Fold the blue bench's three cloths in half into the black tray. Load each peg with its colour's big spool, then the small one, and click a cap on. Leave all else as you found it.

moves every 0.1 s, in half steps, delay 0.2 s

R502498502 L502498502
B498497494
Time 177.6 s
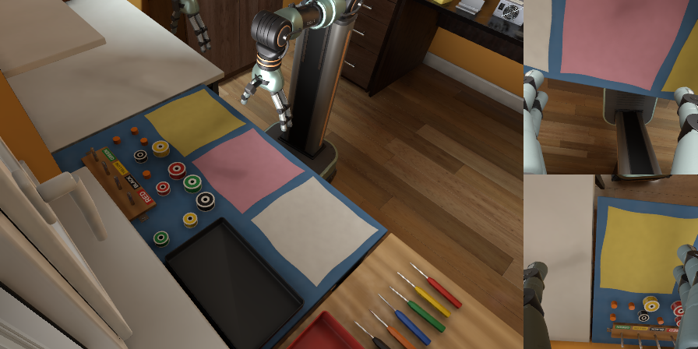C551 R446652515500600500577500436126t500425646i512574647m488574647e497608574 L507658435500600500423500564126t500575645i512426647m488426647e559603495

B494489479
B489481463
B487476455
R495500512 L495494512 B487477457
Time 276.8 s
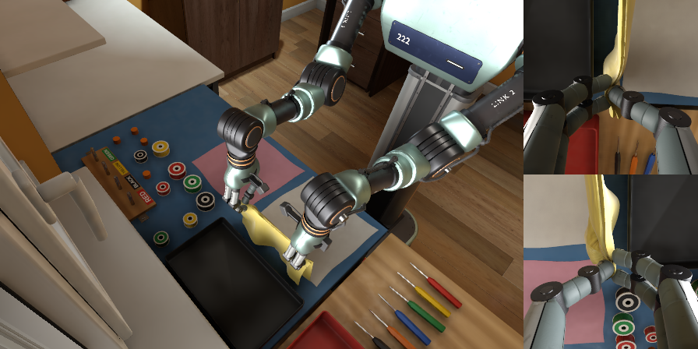C551 R494679374504600495426500432000t500494642i512508645m488508644e543634436 L527679338495600505574500567000t500506642i512494645m488494644e595633379

hold
hold
hold
hold
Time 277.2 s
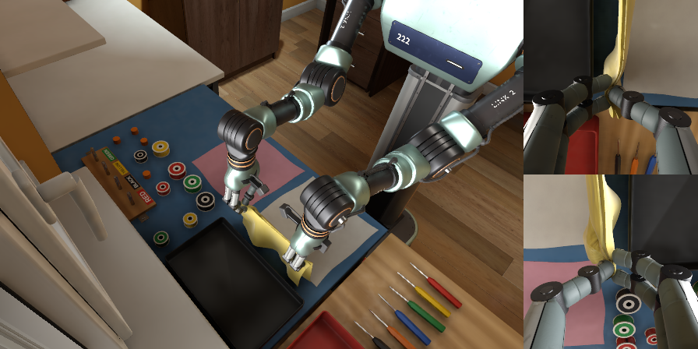C551 R494680374504600495426500432000t500494642i512508645m488508644e543635437 L527680338495600505574500567000t500506642i512494645m488494644e595633379

hold
B501500500
B510499500
B523498500
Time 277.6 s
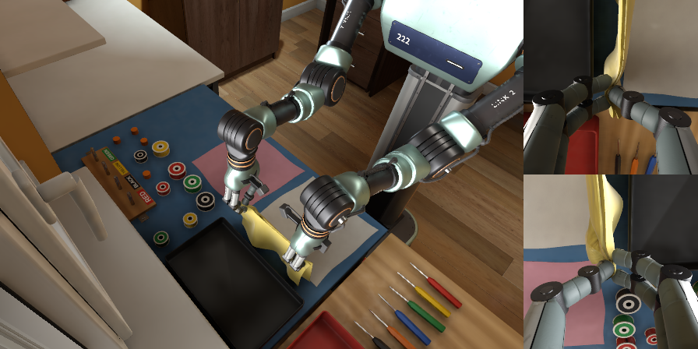C551 R494680374504600495426500432000t500494642i512508645m488508644e543635437 L527680338495600505574500567000t500506642i512494645m488494644e595633379

R496502498500500498500 B532498500
L492504496502500498500 B532498500
R498502500 B522499500
hold
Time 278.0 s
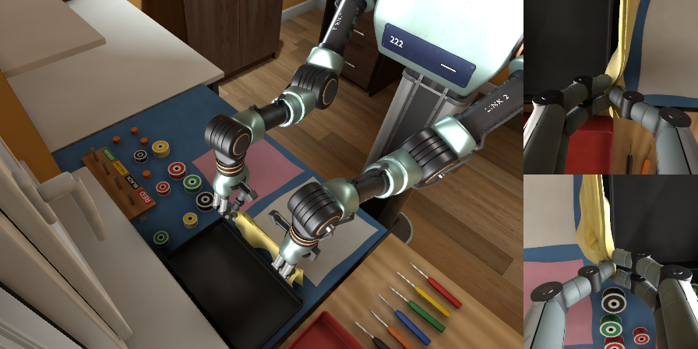C551 R486680368505600495426500432000t500494642i512508645m488508644e536634432 L519680332495600505574500567000t500506642i512494645m488494644e589633374

hold
hold
L504498502
hold
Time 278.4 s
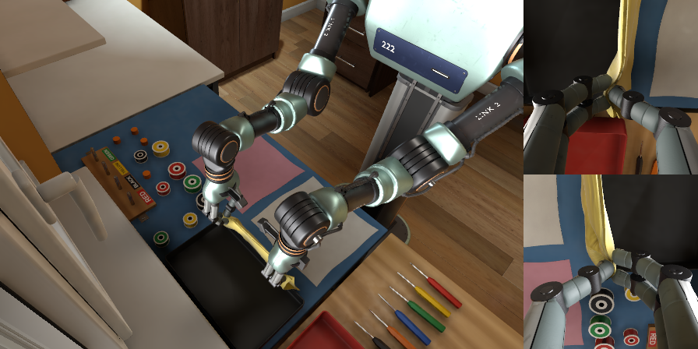C551 R484680366505600495426500432000t500494642i512508645m488508644e532635428 L516680330495600505574500567000t500506642i512494645m488494644e584634371

hold
hold
hold
hold
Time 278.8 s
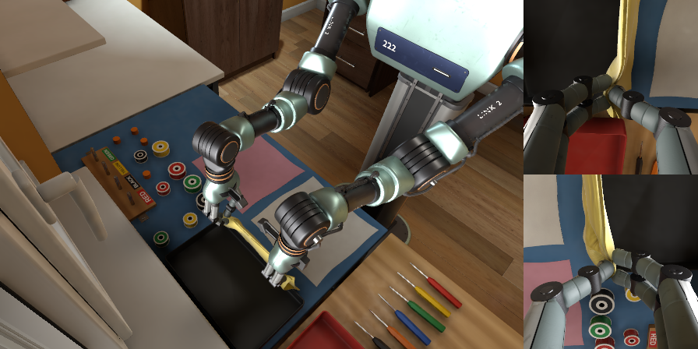C551 R483681365505600495426500432000t500494642i512508645m488508644e532634428 L516681329496600505574499567000t500506642i512494645m488494644e585633370

hold
hold
hold
hold
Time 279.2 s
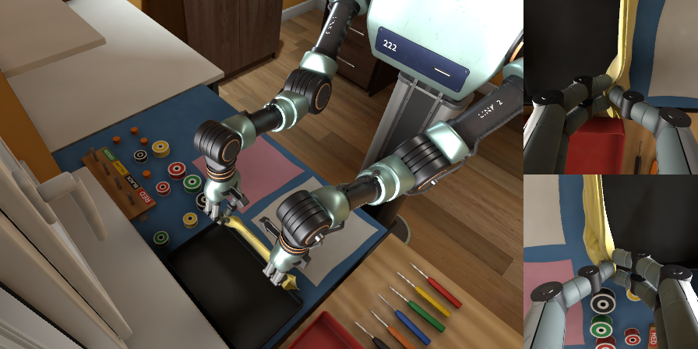C551 R483680365505600495426500432000t500494642i512508645m488508644e532634428 L516680330495600505574500567000t500506642i512494645m488494644e585633370

R500498500 L500498500498500502500
R498502498498500504500 L498500496
R493506492496500506500 L493506492496500504500
R489508487496500508500 L489508485492500505500
